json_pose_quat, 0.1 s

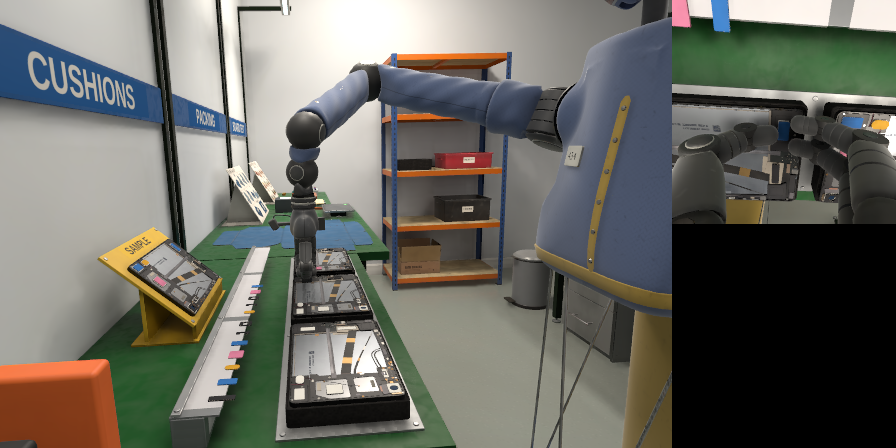R 699 -250 839, 0 0 -100, 0 -100 0, 12, tips 0 -18 158, 15 17 160, -15 16 160. Base. Camera 692 769 1163, -7 -98 -18, -100 7 -3
{"arm": {"position": [0.699, -0.250, 0.839], "rotation": [0.002, 1.000, 0.002, 0.001], "gripper": 0.012, "thumb": [0.000, -0.018, 0.158], "index": [0.015, 0.017, 0.160], "middle": [-0.015, 0.016, 0.160]}, "base": [0.000, 0.000, 0.000]}

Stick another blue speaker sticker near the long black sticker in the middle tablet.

{"arm": {"position": [0.699, -0.250, 0.838], "gripper": 0.017, "thumb": [0.000, -0.021, 0.158], "index": [0.015, 0.018, 0.160], "middle": [-0.015, 0.019, 0.161]}}
